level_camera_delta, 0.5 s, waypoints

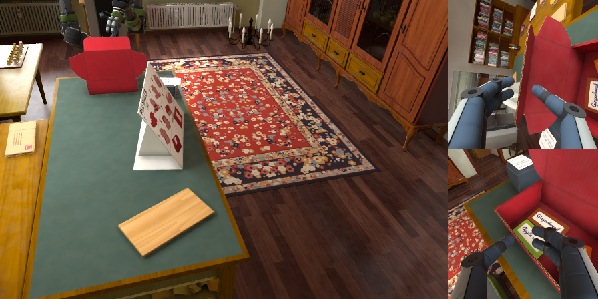R -547 845 1801, 72 64 -26, -37 5 -93, 27, tips 0 -23 145, 12 22 147, -12 21 147. L -521 660 1735, -7 32 -95, -14 94 32, 28, tips 0 23 145, 12 -23 146, -12 -23 146. Base. Camera 942, 4 61 79, 100 -6 0

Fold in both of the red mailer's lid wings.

R381430373478515464501t500500500i500500500m500500500 L621522503514503576499t500500500i500501501m500500500 B500500500
